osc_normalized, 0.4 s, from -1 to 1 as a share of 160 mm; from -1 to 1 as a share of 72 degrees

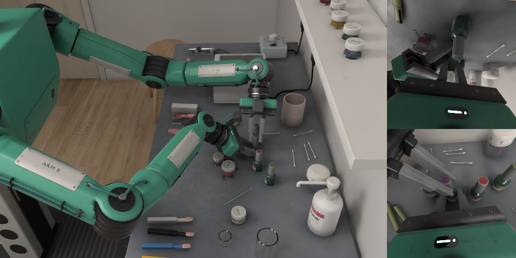R 748 42 25, 76 20 -62, 25 -97 0, 29. L 755 46 70, -7 -66 -74, 100 -9 -1, 18. Camera 672 -815 842, -9 76 -65, 100 8 -6

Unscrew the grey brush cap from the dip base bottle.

[0.000, 0.000, 0.000, 0.000, 0.000, 0.000, 1.00, 0.000, 0.000, 0.000, 0.000, 0.000, 0.000, 1.00]
